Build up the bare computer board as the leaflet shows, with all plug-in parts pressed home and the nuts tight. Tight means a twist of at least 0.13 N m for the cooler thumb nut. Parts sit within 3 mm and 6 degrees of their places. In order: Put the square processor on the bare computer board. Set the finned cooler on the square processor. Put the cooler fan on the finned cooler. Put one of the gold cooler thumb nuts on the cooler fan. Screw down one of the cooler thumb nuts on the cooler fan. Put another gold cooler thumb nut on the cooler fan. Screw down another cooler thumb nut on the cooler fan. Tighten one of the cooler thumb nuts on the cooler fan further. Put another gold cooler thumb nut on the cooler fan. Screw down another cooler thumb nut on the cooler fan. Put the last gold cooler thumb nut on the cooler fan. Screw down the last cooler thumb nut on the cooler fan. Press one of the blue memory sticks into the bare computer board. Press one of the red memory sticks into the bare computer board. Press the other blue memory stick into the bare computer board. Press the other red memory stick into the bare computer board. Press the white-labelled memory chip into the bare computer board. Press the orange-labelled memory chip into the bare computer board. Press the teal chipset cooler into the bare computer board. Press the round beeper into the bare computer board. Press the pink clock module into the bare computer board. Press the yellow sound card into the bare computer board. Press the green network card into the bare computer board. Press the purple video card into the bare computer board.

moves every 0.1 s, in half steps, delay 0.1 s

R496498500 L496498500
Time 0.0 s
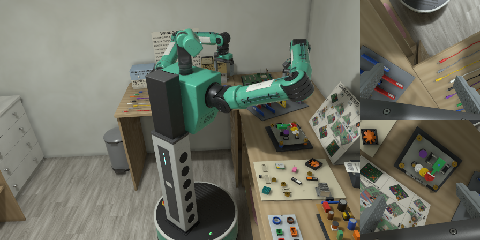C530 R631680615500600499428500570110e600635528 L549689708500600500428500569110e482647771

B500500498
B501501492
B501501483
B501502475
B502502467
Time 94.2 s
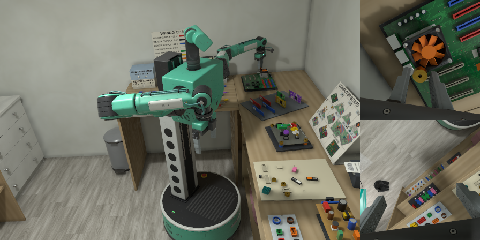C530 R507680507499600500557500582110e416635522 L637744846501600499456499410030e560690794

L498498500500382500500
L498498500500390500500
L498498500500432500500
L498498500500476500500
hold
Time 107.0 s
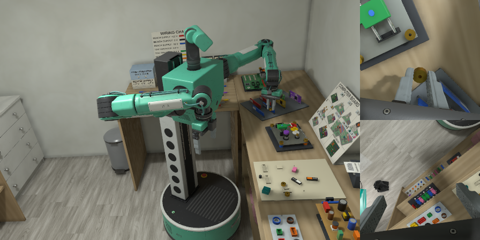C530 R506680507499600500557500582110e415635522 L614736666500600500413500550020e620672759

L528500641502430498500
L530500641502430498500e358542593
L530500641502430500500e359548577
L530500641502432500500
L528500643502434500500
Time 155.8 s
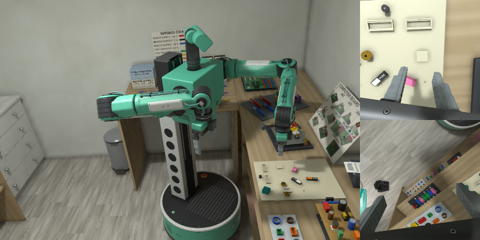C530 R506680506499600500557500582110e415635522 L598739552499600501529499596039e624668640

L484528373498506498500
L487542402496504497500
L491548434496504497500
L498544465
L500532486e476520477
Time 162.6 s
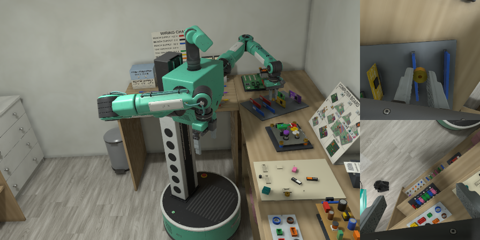C530 R507680507499600500557500582110e415635522 L624736694500600500401500486021e594665781

L498498524500490500500e484390485
L500496510e498380465
L503496494500500498500e513390449
L501498494500500498500e511428461
L499500504500498500500e501466482
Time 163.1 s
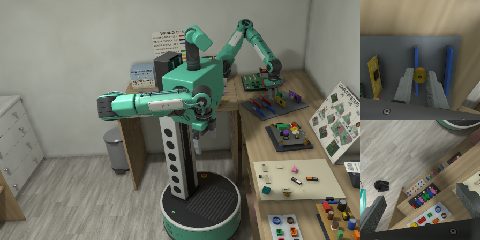C530 R506680507499600500557500582110e415635522 L625736696501600501402501482021e593642775

L500498512500496500500e495484495
L500498514500494500500e492486499
L500498514500494500500e492488499
L500498512500494500500e492490499
L502498513e494490499
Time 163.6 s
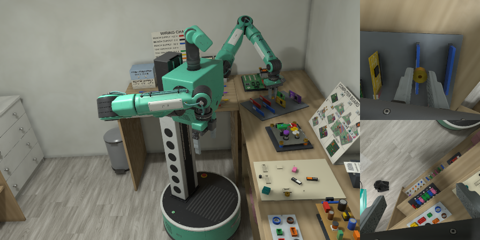C530 R506680507499600500557500582110e415635522 L625736699500600501403500477021e592634772

L500498512500496500500e494490499
L500498512500494500500e494490499
L500498512500494500500
L502498513500496500500
L500500512500496500500
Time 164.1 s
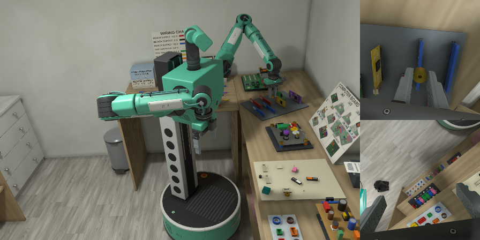C530 R506680507499600500557500582110e415635522 L626736702500600501404500473021e590632772

L500498510500496500500
L500498512500494500500
L500500512500494500500e495488495
L500500510500496500500e495484493
L500498510500496500500e495484493
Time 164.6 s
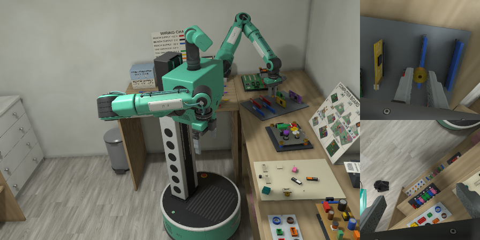C530 R506680507499600500557500582110e415635522 L626736705500600501405500469021e588630772

L500498512500494500500e495486495
L506498548500480500500e472474499
L517498602500456500500
L522498640500440498500
L522498650500438498500
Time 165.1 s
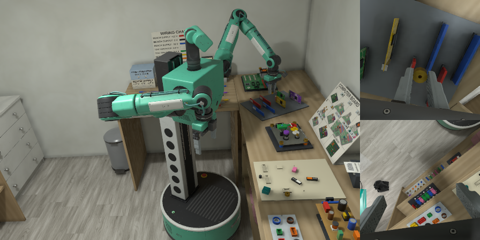C530 R506680507499600500557500582110e415635522 L629736724500600500418500442021e577621771

L523498648502438500500
L525498649502440500500
L525498649502444500500
L524498650502446500500
L523498648502448498500
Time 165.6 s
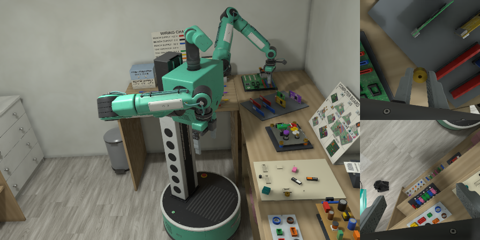C530 R507680507499600500557500582110e415635522 L636736760499600499456499410021e568619774

L523498648502450498500
L523498648502452500500
L525500647502456500500
L525500647502458500500
L525498649502458500500
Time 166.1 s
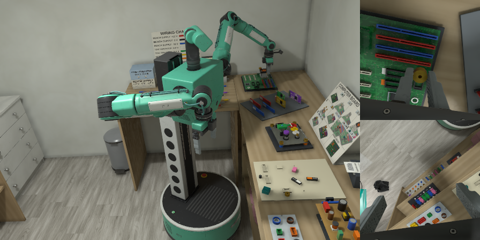C530 R507680507499600500557500582110e416635522 L642736800500600499500499400021e568627779

L523500644502462500500
L524502640502464498500
L521506623502468498500e543586520
L519508601502474500500
L514512571502482500500
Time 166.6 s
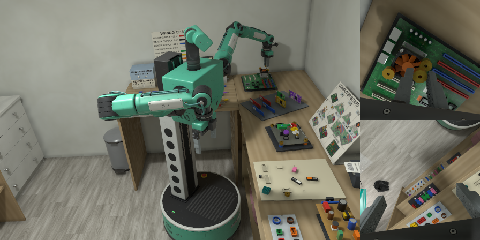C530 R507680507499600500557500582110e416635522 L649737839500600499535499406021e580651785

L507516544502490500500
L502512521502496500500
L501504506502498500500
L498498500
hold
